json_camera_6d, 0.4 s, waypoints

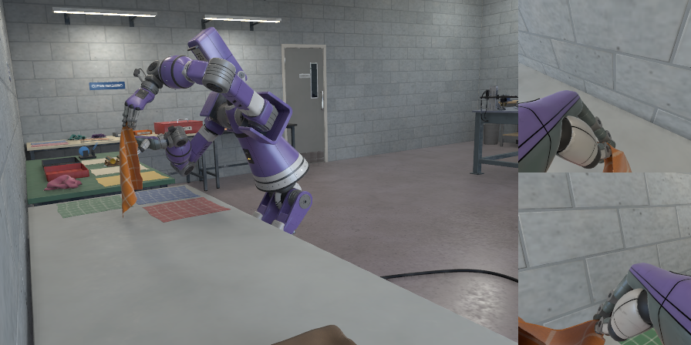R -522 -68 1701, -44 70 -56, -89 -40 21, 0, tips 15 43 124, 22 51 126, 6 49 126, -13 47 122. L -478 -179 1534, -39 85 35, 18 -30 94, 0, tips 14 -48 122, 21 -53 126, 3 -45 124, -13 -47 122. Base. Camera 1257, -5 -98 -18
{"right": {"position": [-0.522, -0.068, 1.701], "rotation": [0.082, -0.594, -0.800, -0.894, -0.399, 0.205], "gripper": 0.000, "thumb": [0.015, 0.043, 0.124], "index": [0.022, 0.051, 0.126], "middle": [0.006, 0.049, 0.126], "ring": [-0.013, 0.047, 0.122]}, "left": {"position": [-0.478, -0.179, 1.534], "rotation": [-0.902, -0.430, 0.033, 0.177, -0.299, 0.938], "gripper": 0.000, "thumb": [0.014, -0.048, 0.122], "index": [0.021, -0.053, 0.126], "middle": [0.003, -0.045, 0.124], "ring": [-0.013, -0.047, 0.122]}, "base": [0.000, 0.000, 0.000]}

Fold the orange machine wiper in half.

{"right": {"position": [-0.524, -0.082, 1.700], "rotation": [0.177, -0.480, -0.860, -0.926, -0.378, 0.020], "gripper": 0.000, "thumb": [0.020, 0.077, 0.106], "index": [0.019, 0.028, 0.115], "middle": [0.005, 0.038, 0.119], "ring": [-0.013, 0.047, 0.122]}, "left": {"position": [-0.468, -0.172, 1.525], "rotation": [-0.845, -0.481, 0.233, 0.378, -0.230, 0.897], "gripper": 0.000, "thumb": [0.020, -0.075, 0.106], "index": [0.019, -0.028, 0.115], "middle": [0.005, -0.036, 0.119], "ring": [-0.013, -0.047, 0.122]}, "base": [0.000, 0.000, 0.000]}
